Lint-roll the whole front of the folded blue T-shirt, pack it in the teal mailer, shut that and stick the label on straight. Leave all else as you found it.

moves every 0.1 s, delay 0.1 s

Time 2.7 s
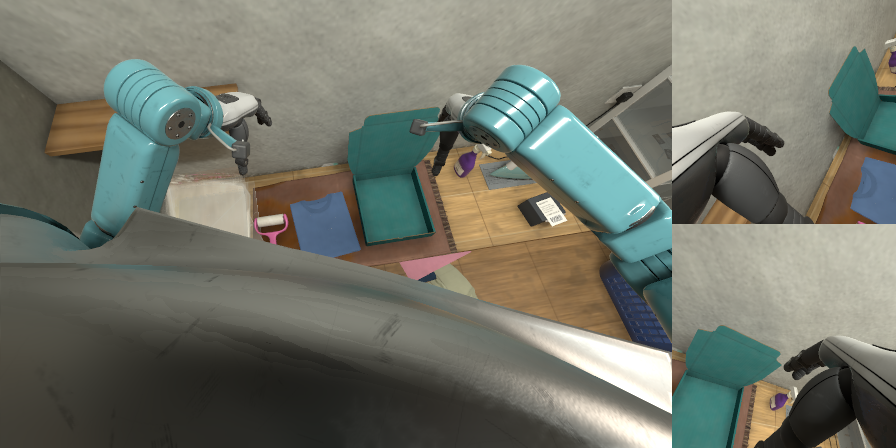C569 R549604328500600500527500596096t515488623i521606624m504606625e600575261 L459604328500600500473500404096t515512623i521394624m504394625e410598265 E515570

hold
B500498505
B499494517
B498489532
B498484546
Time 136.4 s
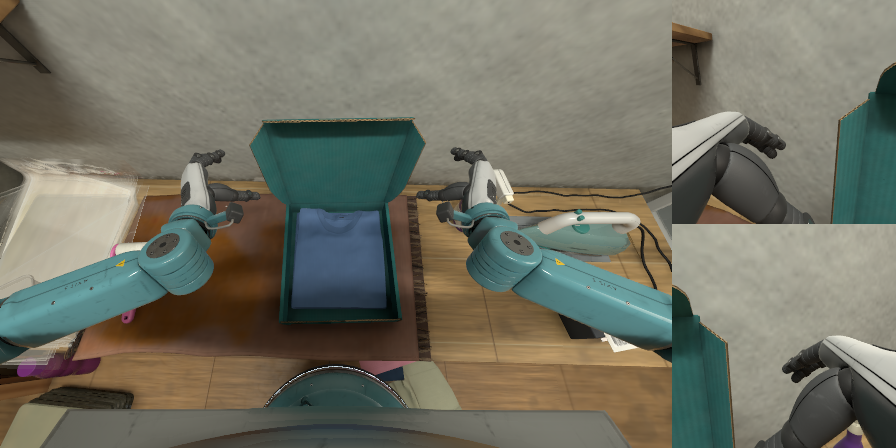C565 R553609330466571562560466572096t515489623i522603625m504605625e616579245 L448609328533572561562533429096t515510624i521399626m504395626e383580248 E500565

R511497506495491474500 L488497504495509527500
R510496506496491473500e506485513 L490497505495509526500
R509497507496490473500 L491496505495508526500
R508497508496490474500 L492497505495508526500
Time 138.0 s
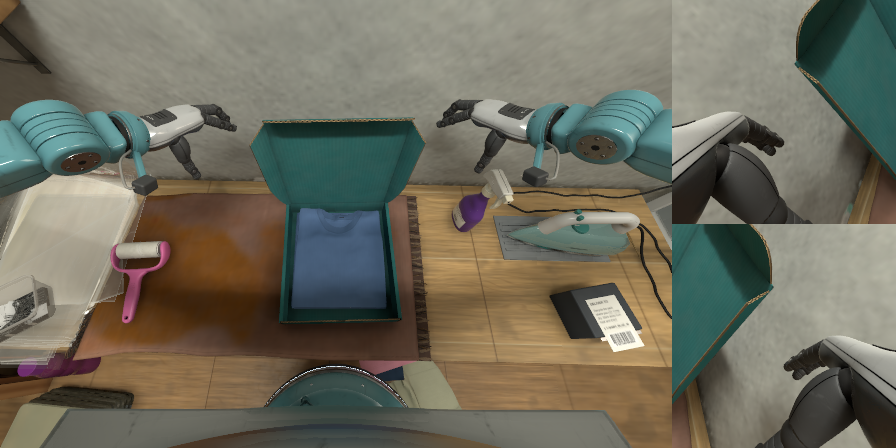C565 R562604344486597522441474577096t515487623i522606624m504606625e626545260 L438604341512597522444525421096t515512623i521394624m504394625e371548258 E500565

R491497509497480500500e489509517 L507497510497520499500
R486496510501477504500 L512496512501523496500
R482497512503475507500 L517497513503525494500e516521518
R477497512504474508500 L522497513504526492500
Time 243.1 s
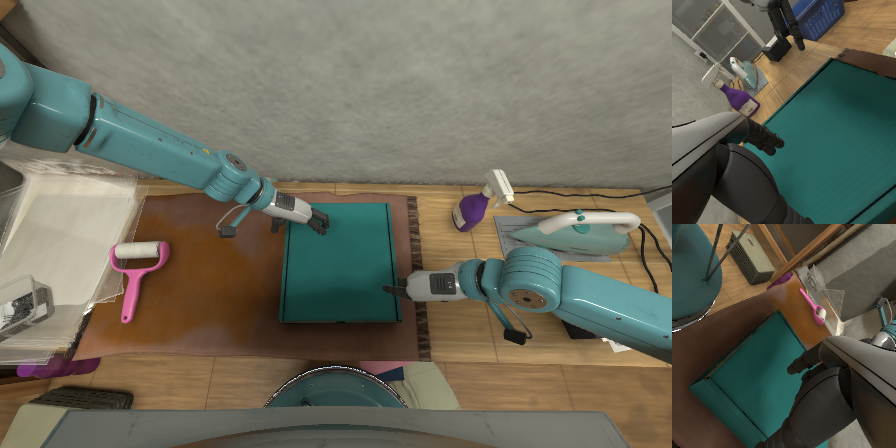C565 R541640279501597523400502497070t515488623i515603624m506543574e623572236 L477645315500600500400500501096t516510624i521396625m504394625e418538300 E500565

R524502487513479490500t500513500i500488500 Lt500488500i500511500m500512500
R526502486513477489500t500511500i500489500 Lt500488500i500510500m500512500
R527501486513477489500t500511500i500488500 Lt500487500i500510500m500512500
R527501486514477489500t500512500i500488500 Lt500486500i500511500m500512500
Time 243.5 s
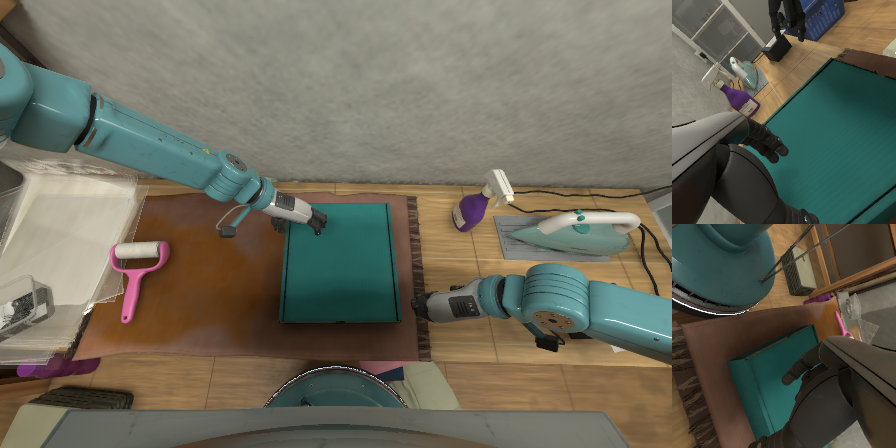C565 R552641274505590544408521466044t515505624i515583625m506543574e629560233 L477645315500600500400500501064t515491624i521412626m504411625e418538300 E500565

R527502486514477489500t500511500i500495500 Lt500489500i500511500m500512500
R528503486514477489500t500510500i500495500 Lt500491500i500511500m500512500
R530504487514477489500t500498500i500498500 Lt500499500i500502500m500501500
R531504486513477489500t501506499i501489498m500500499 Lt501488497i500509498m500504499
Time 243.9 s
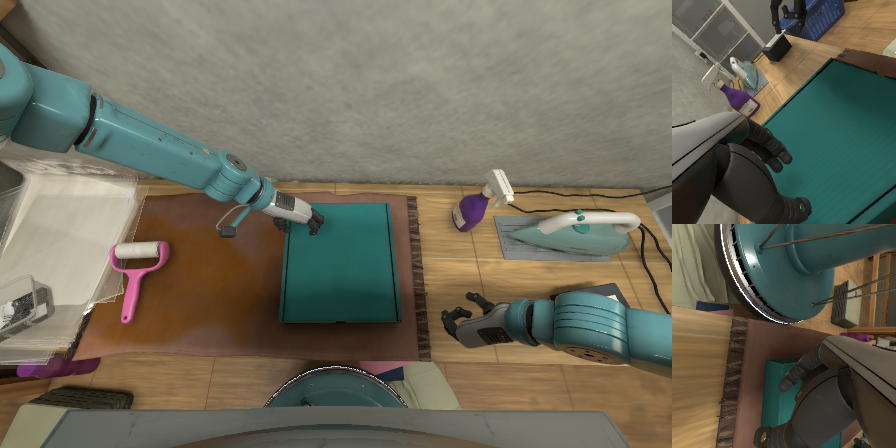C565 R564641268500578563430545444026t515517625i515574626m506543574e633549230 L477645315500600500400500501037t515478625i521426626m504426625e418538300 E500565

R533504487513478489500t500501500i500499500m500501500 Lt500498500i500504500m500504500
R535505487513481490500t500505500 Lt501492498i500508499m500505499
R538506486512485491500t500505500i500498500 Lt500504501i500500501m500501500
R540507486510490492500t501516497i502484496m500500497 Lt500498500i500503500m500501500
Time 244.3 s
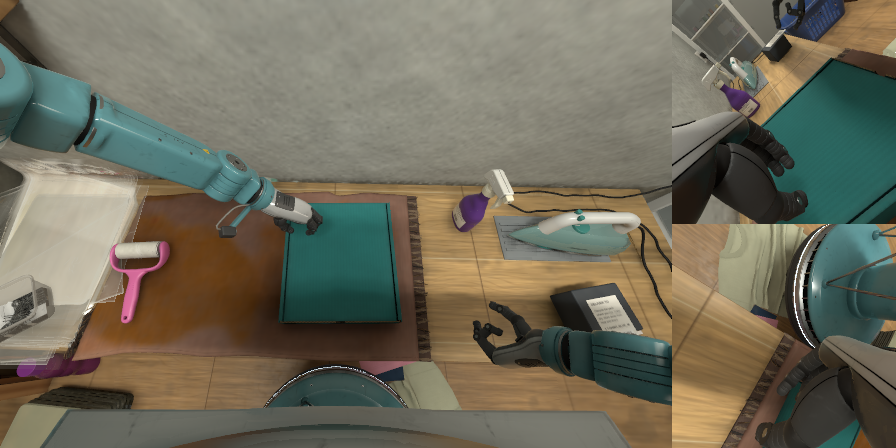C565 R578643263490565575457565438023t515520624i516571625m506544574e634538228 L477645315500600500400500501026t516471623i521432625m504430625e418538300 E500565

R542508485508494493500t500503500i500498500m500499500 Lt499504501i500498500
R543508485508496494500t500497500i499507501
R544508486508496494500t499493501m500500502
R544509486507497494500
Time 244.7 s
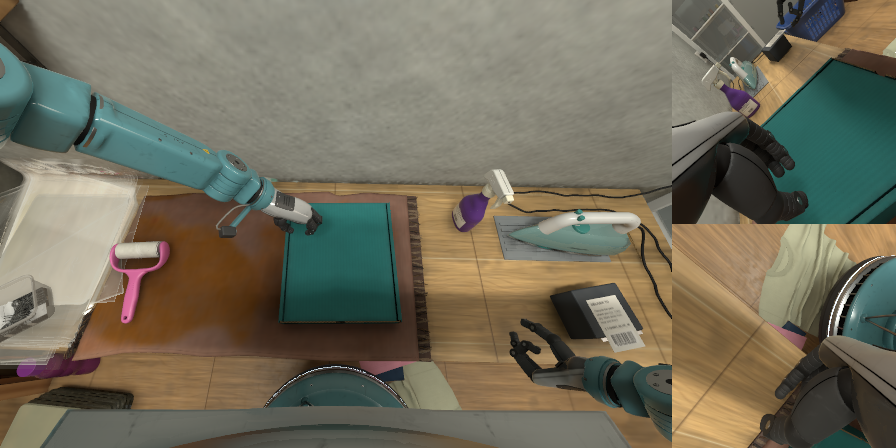C565 R597646257489556582470576443017t516524624i516569625m506543574e635533227 L477645315500600500400500501029t515475624i521431625m504430625e418538300 E500565

R548511485508497494500
R555512483509496493500
R560513481510495493500
R562513481510495492500
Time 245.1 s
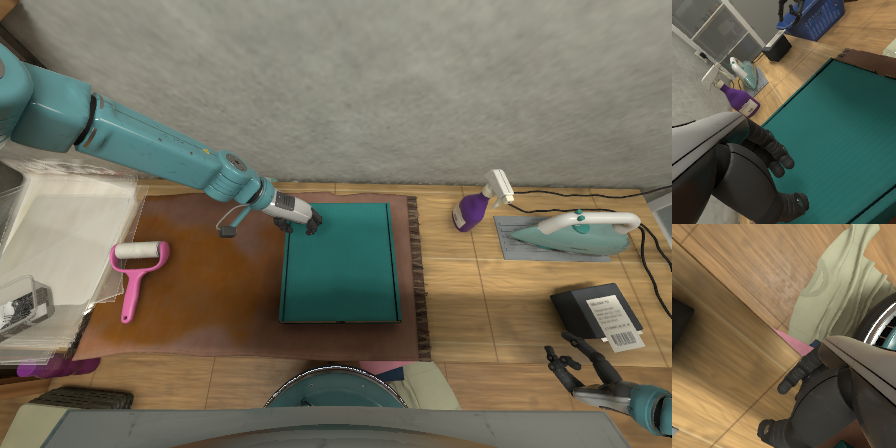C565 R619650250489547588481586452021t515522624i515572625m506544574e635536225 L477645315500600500400500501030t515475624i521431625m504430625e418538300 E500565

R562514480509495492500
R563514480509496492500
R558513482509496492500
R549511485508497493500
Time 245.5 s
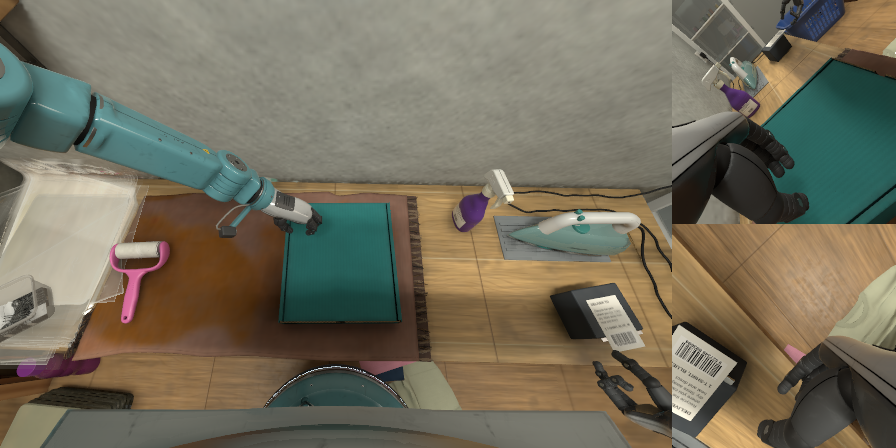C565 R646656241486536592494593463021t515522624i515572625m506544574e632550222 L477645315500600500400500501030t515475624i521431625m504430625e418538300 E500565

R542510488507498494500e485543489
R535508491506498495500
R527506495505499496500
R519505494503500497500
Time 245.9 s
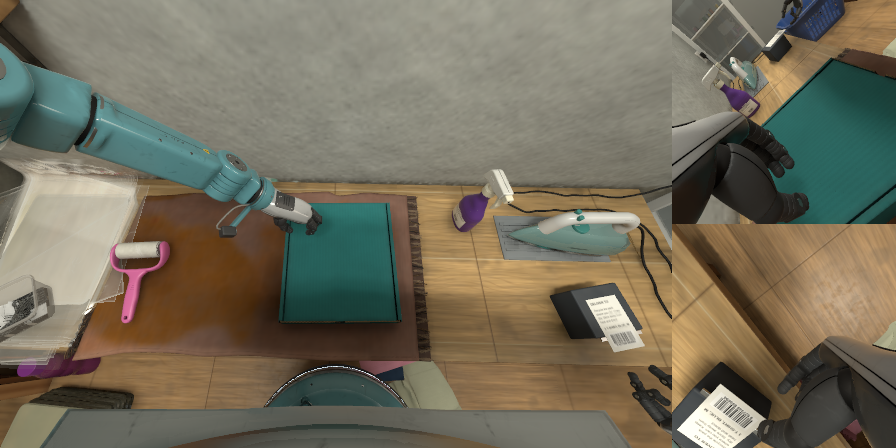C565 R661659237484528595501596471021t515522624i515572625m506544574e627565218 L477645315500600500400500501030t515475624i521431625m504430625e418538300 E500565

R510503498
hold
hold
hold
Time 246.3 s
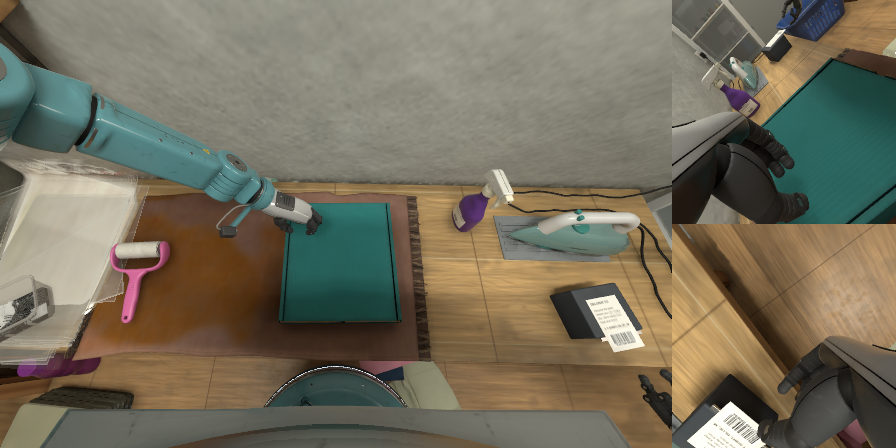C565 R666660236484526595504596474021t515522624i515572625m506544574e621574213 L477645315500600500400500501030t515475624i521431625m504430625e418538300 E500565

hold
R499501506t500504500i500497500
R497502513t500505500i500496500
R495504518i500495500
